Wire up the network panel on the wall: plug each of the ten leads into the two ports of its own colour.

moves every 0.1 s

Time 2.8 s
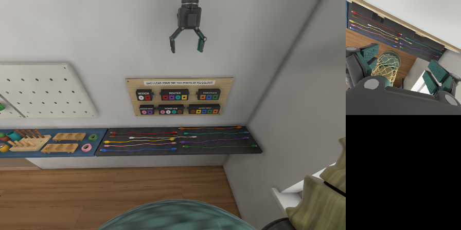C540 R513531398500600499599500514112e596477311

hold
B500500502
B500500507
R499500500 B500500514
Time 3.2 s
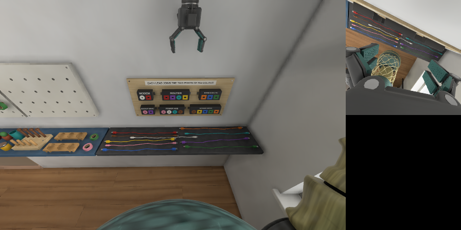C540 R513531398500600500599500514112e596477310

B500500522
R498500500 B500500529
B500500535
B500500541
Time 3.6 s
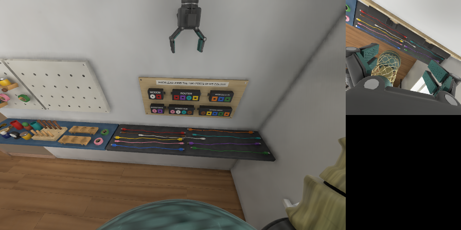C540 R513531398500600499599500514112e597477309

R499500500 B500500548
R498500500 B500500554
B500500559
B500500564
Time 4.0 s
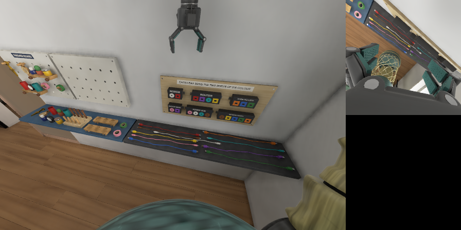C540 R513531398500600499599500514112e598476308

B500500569
B500500573
B500500577
R498500500 B500500579
